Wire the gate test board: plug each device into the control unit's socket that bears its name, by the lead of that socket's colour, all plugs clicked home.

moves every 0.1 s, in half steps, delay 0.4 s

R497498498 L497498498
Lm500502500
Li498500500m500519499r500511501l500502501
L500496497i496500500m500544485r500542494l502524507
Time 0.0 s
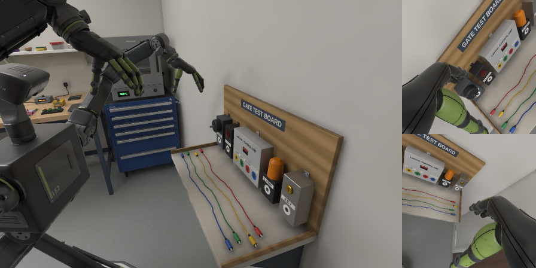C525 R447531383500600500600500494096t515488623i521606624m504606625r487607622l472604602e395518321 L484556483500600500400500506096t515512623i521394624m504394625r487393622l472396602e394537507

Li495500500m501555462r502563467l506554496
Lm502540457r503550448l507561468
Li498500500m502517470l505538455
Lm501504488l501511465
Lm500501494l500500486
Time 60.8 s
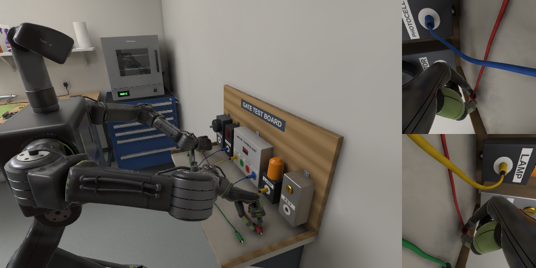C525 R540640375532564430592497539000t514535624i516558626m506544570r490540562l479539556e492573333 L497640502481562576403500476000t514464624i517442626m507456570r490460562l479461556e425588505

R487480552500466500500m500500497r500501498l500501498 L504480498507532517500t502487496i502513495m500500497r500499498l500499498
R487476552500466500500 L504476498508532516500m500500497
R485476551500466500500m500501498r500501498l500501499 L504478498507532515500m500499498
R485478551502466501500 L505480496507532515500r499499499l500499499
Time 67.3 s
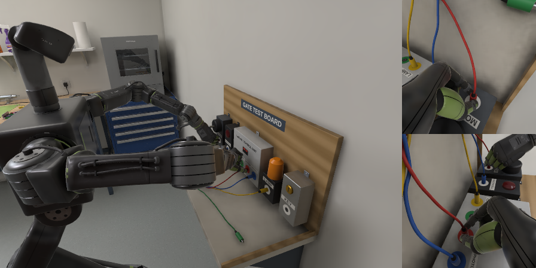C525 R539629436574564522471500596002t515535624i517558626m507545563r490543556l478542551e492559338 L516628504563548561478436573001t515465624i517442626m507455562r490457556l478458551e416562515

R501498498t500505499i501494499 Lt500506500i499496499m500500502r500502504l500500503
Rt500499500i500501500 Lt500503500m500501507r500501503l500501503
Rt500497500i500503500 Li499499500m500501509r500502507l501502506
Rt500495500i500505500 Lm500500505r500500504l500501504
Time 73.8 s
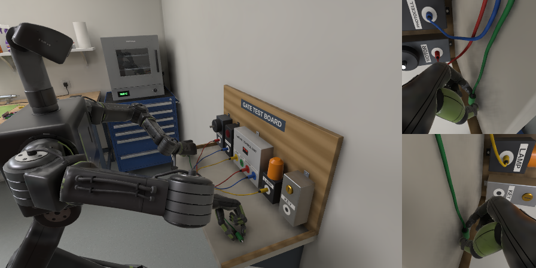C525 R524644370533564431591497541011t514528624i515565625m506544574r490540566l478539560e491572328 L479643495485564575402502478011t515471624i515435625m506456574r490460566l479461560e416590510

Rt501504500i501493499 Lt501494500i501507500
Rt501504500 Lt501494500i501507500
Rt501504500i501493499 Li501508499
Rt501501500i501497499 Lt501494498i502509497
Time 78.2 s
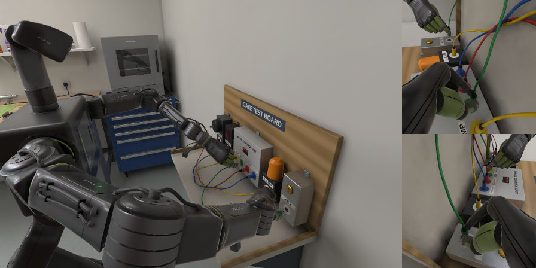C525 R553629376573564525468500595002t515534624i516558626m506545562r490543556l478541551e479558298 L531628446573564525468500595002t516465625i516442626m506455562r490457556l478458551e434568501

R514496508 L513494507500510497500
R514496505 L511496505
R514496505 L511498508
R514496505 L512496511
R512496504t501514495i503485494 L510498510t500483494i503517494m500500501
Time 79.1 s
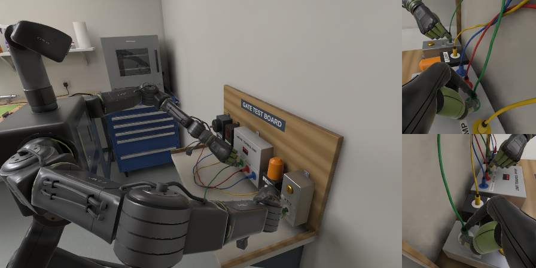C525 R557628377572564526466500594002t516534624i516558626m506545562r490543556l478541551e482558302 L534628446575563519475500597002t517465625i516442626m506455562r490457556l478458551e437562499

Rt501526489i498475488 Lt501473488i503529486
Rt502525489
hold
hold
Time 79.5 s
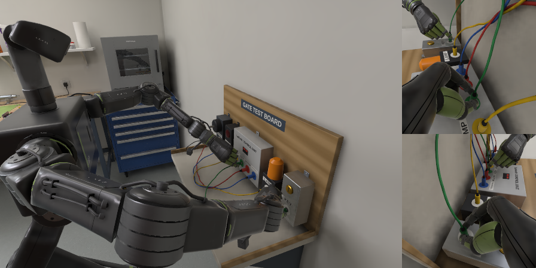C525 R558628377572564526467500594001t516535624i522557626m506545562r490543556l478541551e482559303 L534628447575563519475500597001t517464624i518442626m506455563r490457556l478458551e437562498

hold
R510496503 L509498511
R516496504 L514498515
R521496505t504524490 L519496518501498498500
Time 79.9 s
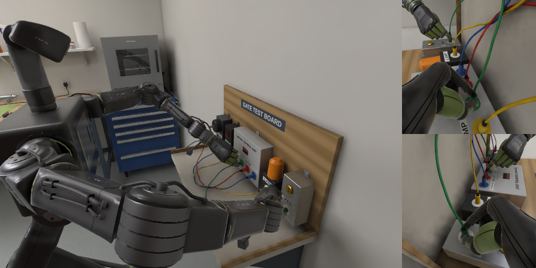C525 R558629377572564526467500594001t515536623i518558626m506545562r490543556l478541551e482559303 L534628446575563519475500597000t516464624i517442626m506455563r490457556l478458551e437562498

R524498505 L522498521
L518500520
L514498518
hold
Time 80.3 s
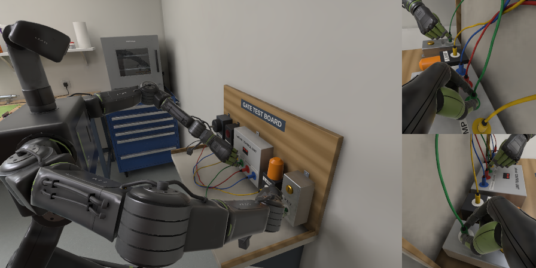C525 R559628377572565526466500594000t515536623i518558626m506545562r490543556l478541551e483559303 L535628447575564519475501597000t516464624i517442626m506455563r490457556l478458551e438561498

hold
R513498502 L513500517t500475489
R509498504 L511500515
R509498504
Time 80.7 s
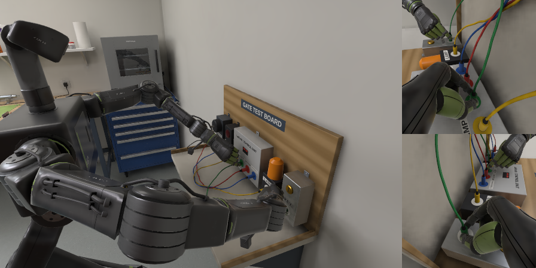C525 R559628378571565526466499594000t516536623i518558626m506545562r490543556l478541551e483559305 L536628447575563519475501597000t517463624i517441626m506455563r490457556l478458551e439560496

L511500515
Rt502524490i503474487
hold
R508498503 L509500514
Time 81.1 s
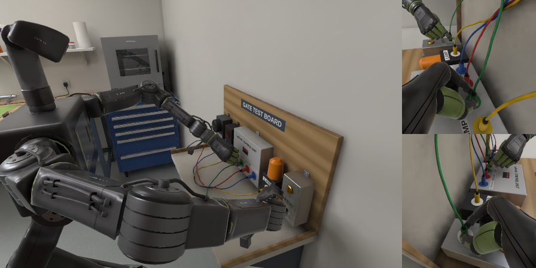C525 R559628378572565526466500594001t516536623i518558626m506545562r490543556l478541551e483559304 L536628447575563519475501597000t517463624i517441626m506455563r490457556l478458551e439560497

R502496501 L501500506
R497496500 L491500499
R496496499 L491498499
Lt501477491i504527488
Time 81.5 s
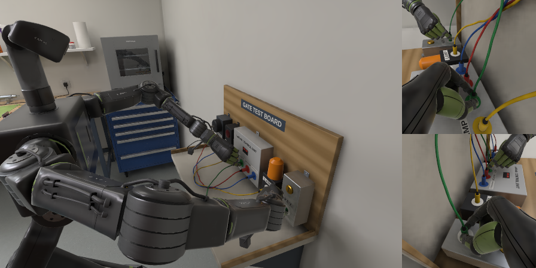C525 R559628378572565526466500594001t516536623i516558625m506545562r490543556l478541551e483559304 L536628447575563519475501597000t517463624i517441626m506455563r490457556l478458551e439561497

L493496500t501485495i503519492m500500499
Lt500487496i502518494
Rt502519493i504480492 L494498501t501482494i503521492
Rt500507498i501493498 L504498505t502479492i503524490
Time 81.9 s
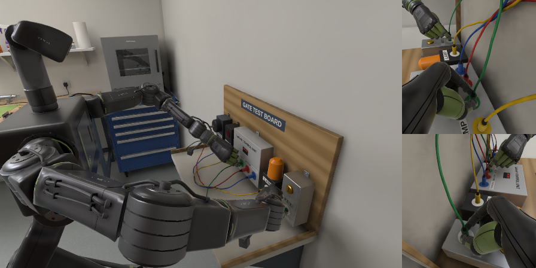C525 R559629378572565526467500594001t515535624i516557625m506545562r490543556l478541551e482558303 L535628447575563520474500597000t515463624i516441626m506455563r490457556l478458551e437563498

Rt500499500i498501500 L511498508t502476491i503526488
Rt500497500i495503499 L505498504t502474489i501529486m500500501
Rt501495500i498504499 L502498501t502480492i501525489
Lt501493498i502509498m501500500
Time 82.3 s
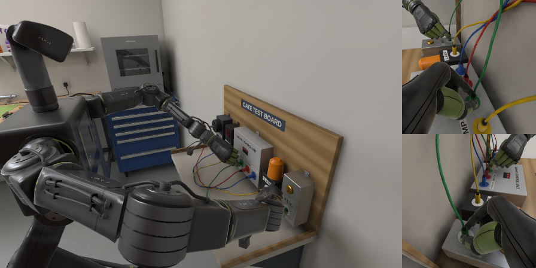C525 R559628378572564526467500594001t515535624i518558626m506545562r490543556l478541551e482558302 L535628447575563520474500597001t514464625i517442627m506455562r490457556l478458551e437563499

Rt500498500m500500502r500499502l500499501 L500498503t501501500i504499500m500500499
Rt500499500i499502500r500497503 Lt500503500i503497500
Rm500499507r500498506l500499504 Lt500505500i502495500
Rm500499508r500499504 Lt499507500i499493499m500501505r500502504l500501504
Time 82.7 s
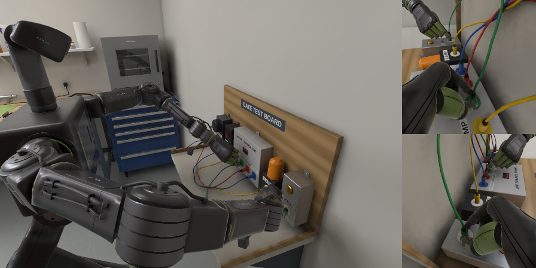C525 R559628378572564526467500594007t515531624i516562625m506545562r490543556l478541551e482559303 L535628447575563520474500597001t515465624i516442626m506455563r490457556l478458551e438562498

Rl501499506 Lt499504500i497495499m500501506r500501503l500501503
Rm500501503r500501504 Lt499501500i497499499m500500506r500502507l501502506
Rm500500502l501499504 Li497501500m500500506r500501504l500501503
Rm500500502l500500502 Li498502500m500500506r500500504l500500503
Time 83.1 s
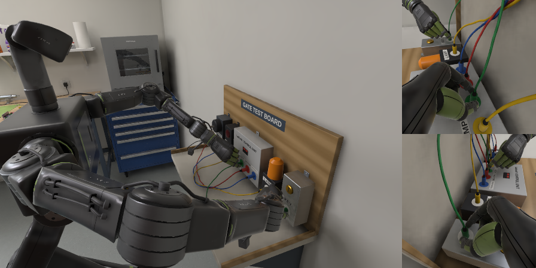C525 R559629378572564526467500594010t515530624i515564625m506545565r490540559l478540552e482558302 L536628447575563520474500597006t516468625i520438627m506455562r490457556l478458551e438562498

Rr500500502l500500501 Lm500501504r500500502l500500502
Rm500500502 Lm500500502r500500502
Rr500499501 Lm500500501r500500502
Lr500500502l501500501
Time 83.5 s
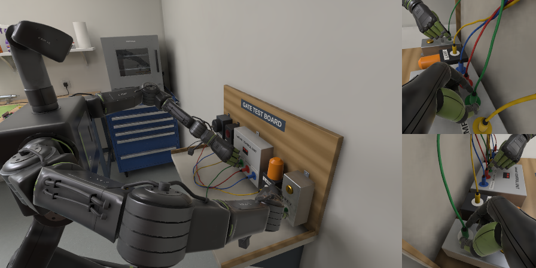C525 R559628378572564526467500594010t515530624i515565625m506544572r490541564l479539558e482558302 L536628447575563520474500597011t515471625i517435626m506456569r490459562l478461556e438562498

Lr500501501
hold
L496498499
R497496500
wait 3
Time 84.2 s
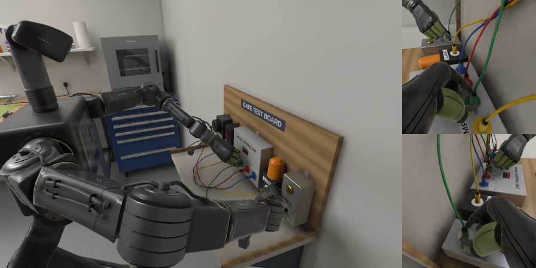C525 R559628378572564526467500594010t515530624i515565625m507544574r490540566l479539559e482558302 L536628447575563520474500597010t515471625i515436626m506456574r490460566l479461559e438562498

R482470494t500499500i500501500 L480472500t500501500i500499500
R464446484t500493500i500506500 L460446498500498500500t500505500i500495500
R443440466 L434440496500496500500t500506500i500494500
R429450451t500493500i500506500e444472435 L412452499499494502500t500504500i499496500
R424456445500502500500t500492500i500508500e431490425 L404458500499492504500t500508500i499491500
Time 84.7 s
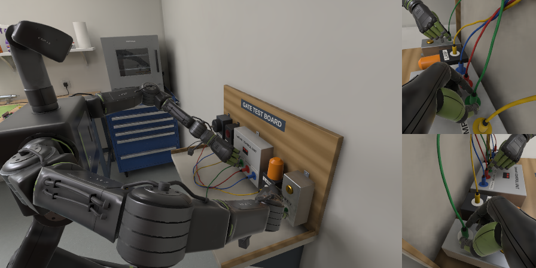C525 R559628378572564526467500594010t515530624i515565625m507544574r490540566l479539559e482558302 L536628447575563520474500597010t515471625i515436626m506456574r490460566l479461559e438563498

R429462449e430494433 L410464499499492504500t500507500
R456476468e458496462 L445476497
R484492491 L483494500
hold
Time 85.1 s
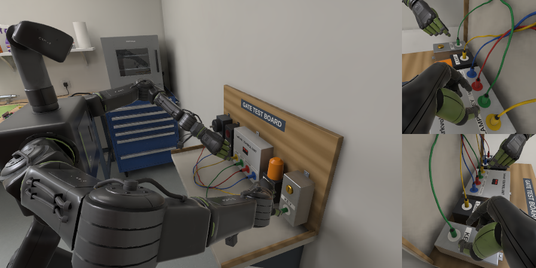C525 R548617370573564525467500594019t515523624i515571625m507544574r490540566l479539559e473550291 L523617446574563522471500596018t515476625i515430626m506456574r490460566l479461559e428559507

L500500503500500500500
hold
hold
hold
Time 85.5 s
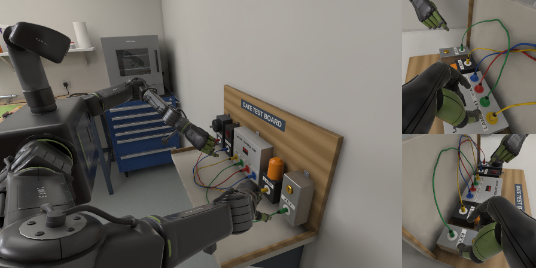C525 R538612363573564525468500595028t515517624i515577625m507544574r490540566l479539559e463549281 L510612446573564525468500595028t515483625i515423626m506456574r490460566l479461559e421558512

L499498502
hold
hold
hold
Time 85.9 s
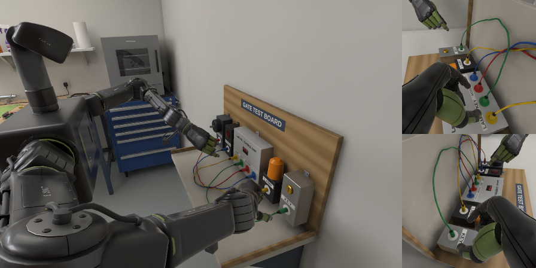C525 R538613363573564525468500595029t515517624i515577625m507544574r490540566l479539559e463549281 L510612446573564525468500595028t515483625i515423626m506456574r490460566l479461559e421558512

hold
hold
hold
L497498500
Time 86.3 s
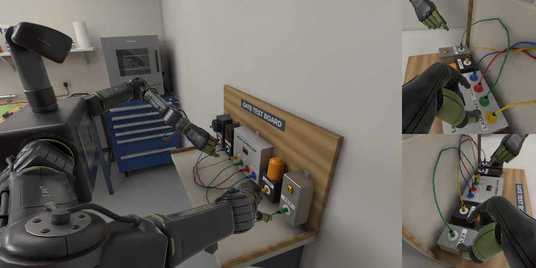C525 R539613363573564525468500595029t515517624i515577625m507544574r490540566l479539559e463549281 L511612446572564525468500595028t515483625i515423626m506456574r490460566l479461559e421558512

hold
hold
hold
hold
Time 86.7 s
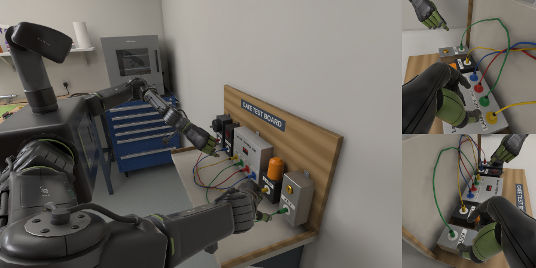C525 R538613363573564525468500595029t515517624i515577625m507544574r490540566l479539559e463549281 L511612446573564525468500595028t515483625i515423626m506456574r490460566l479461559e421558512

hold
hold
hold
hold
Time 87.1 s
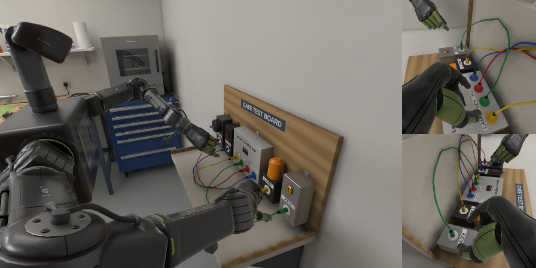C525 R538613363573564525468500595029t515517624i515577625m507544574r490540566l479539559e463549281 L511612446573564525468500595028t515483625i515423626m506456574r490460566l479461559e421558512

done
